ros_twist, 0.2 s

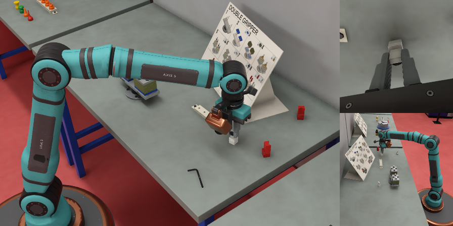R 648 -427 48, 0 0 -100, 24 -97 0, 17. Base. Camera -162 -1376 1119, 41 67 -62, 82 -57 -8

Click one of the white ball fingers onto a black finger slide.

twist: {linear: {x: 0.001, y: 0.009, z: 0.091}, angular: {x: 0.00, y: 0.00, z: 0.00}}
gripper: {position: 0.000}
cmd_vel: {linear: {x: 0.000, y: 0.000}, angular: {z: 0.00}}
